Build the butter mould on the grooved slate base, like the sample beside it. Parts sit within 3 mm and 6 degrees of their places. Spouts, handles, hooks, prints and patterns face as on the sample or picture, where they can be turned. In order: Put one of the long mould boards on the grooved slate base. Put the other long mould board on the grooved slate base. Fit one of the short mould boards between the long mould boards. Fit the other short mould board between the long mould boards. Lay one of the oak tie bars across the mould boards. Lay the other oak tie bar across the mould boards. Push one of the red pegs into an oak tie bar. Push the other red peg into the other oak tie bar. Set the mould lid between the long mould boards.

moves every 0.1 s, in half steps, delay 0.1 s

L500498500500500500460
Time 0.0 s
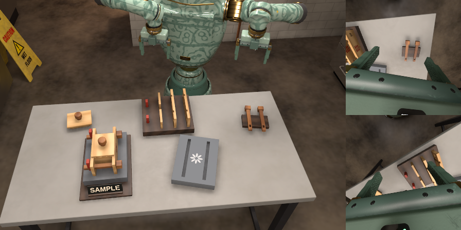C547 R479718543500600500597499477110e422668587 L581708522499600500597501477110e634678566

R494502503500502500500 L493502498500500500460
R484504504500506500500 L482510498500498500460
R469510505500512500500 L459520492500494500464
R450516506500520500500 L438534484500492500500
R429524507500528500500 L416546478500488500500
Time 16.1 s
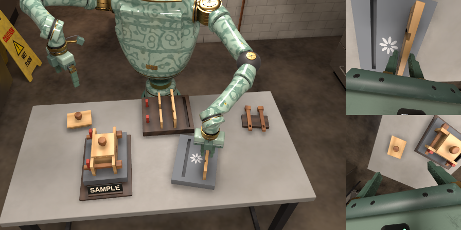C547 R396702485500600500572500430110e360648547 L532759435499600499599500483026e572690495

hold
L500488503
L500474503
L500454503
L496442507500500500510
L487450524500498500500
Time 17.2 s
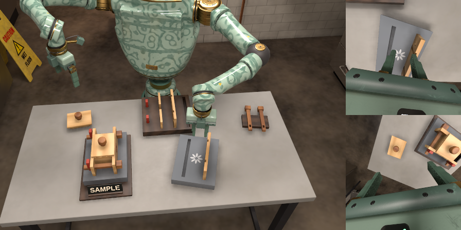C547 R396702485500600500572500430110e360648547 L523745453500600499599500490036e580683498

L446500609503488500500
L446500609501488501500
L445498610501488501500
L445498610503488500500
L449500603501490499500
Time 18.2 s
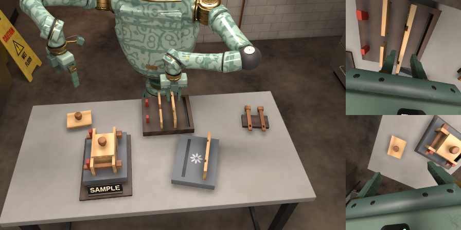C547 R396702485500600500572500430110e360648547 L499747503500600500600500509036e571683492

L500514503
hold
hold
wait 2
L500510500
L500522500499500501500
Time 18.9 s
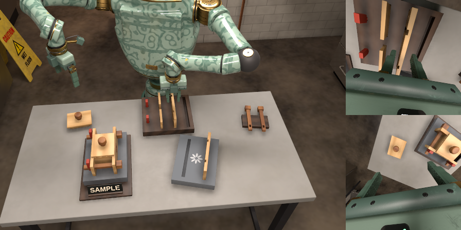C547 R396702485500600500572500430110e360648547 L499750503500600500600500509036e570685493

L500534500
L501544501
L501538501
L500524500
L500512500
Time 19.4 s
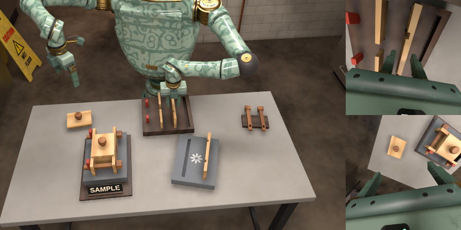C547 R396702485500600500572500430110e360648547 L499759503500600500600500509036e570691494

hold
hold
L501498501500502500464
hold
hold
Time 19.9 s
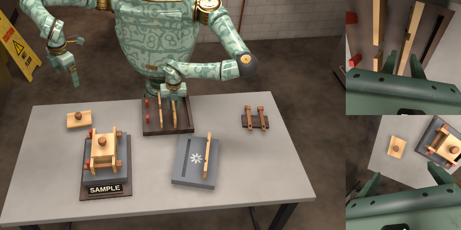C547 R396702485500600500572500430110e360648547 L499761503500600500600500508018e570692494

L499500501
hold
hold
hold
L500488500
L500472500
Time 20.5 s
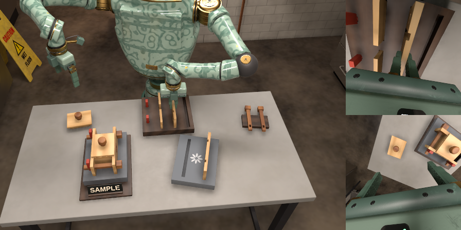C547 R396702485500600500572500430110e360648547 L499761503500600500600500508012e570692494

L501448499500502500500
L500428494500508500500
L503428483500524500500
L506440472500542500500
L508462465500556500500
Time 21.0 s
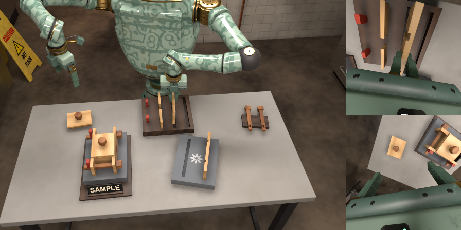C547 R396702485500600500572500430110e360648547 L499746501499600500600501499012e571683493

L508482459499562499500
L508494456497564500500e510516507
L508500456497564500500
L511502456500564500500
L511500459500564500500
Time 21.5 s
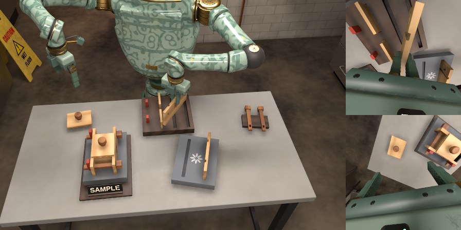C547 R396702485500600500572500430110e360648547 L501741490499600499583500444012e574683494

L510500458499566501500
L510502458497566500500
L510500458497564500500
L508500459499566501500
L508500459500566500500
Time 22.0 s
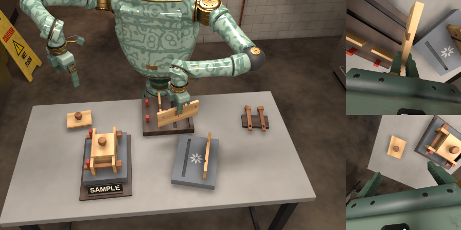C547 R396702485500600500572500430110e360648547 L504742478498600500535500406012e576686496

L508500459500564500500
L510500458499566501500
L510500458499566501500
L508500459500564500500
L508500459500564500500
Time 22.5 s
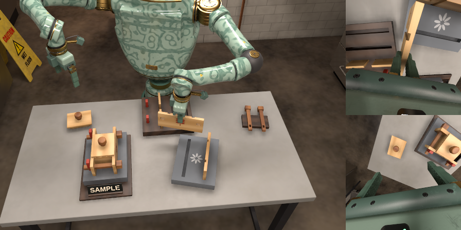C547 R396702485500600500572500430110e360648547 L506742466497600501473500404012e574690495

L508500459499566501500
L510500458499566501500e483520497
L511498459500566500500
L511500459500564500500
L508500459499564501500
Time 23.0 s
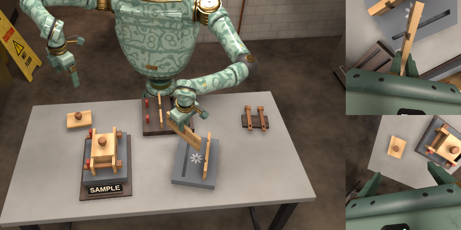C547 R396702485500600500572500430110e360648547 L509742454498600503422500438012e569694494

L510500458500566500500
L510500458500566500500
L509500461500564500500
L509508466500556500500
L506514472500544500500
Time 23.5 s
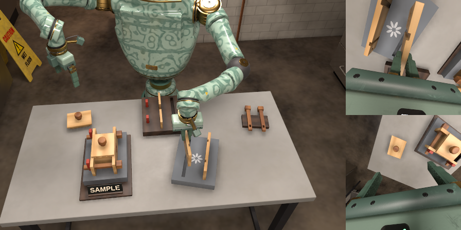C547 R396702485500600500572500430110e360648547 L511743443500600505400500495012e562696492

L502528484499526501500
L502536496497510500500
L500528500
L500512500500500500500
L500506503
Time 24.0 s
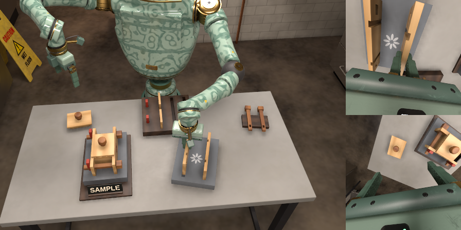C547 R396702485500600500572500430110e360648547 L512750438500600504401500517012e558700492

L500504503
hold
hold
hold
L500500500
L499504501
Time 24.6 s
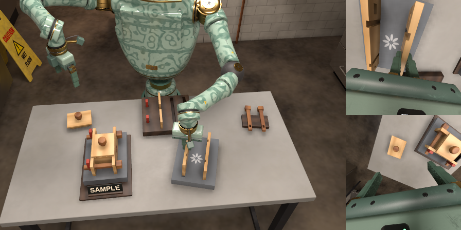C547 R396702485500600500572500430110e360648547 L512752438501600504401500517012e558701492

L499506501500502503500
L499508501
L501508501500500500500
L501508499
L499508499
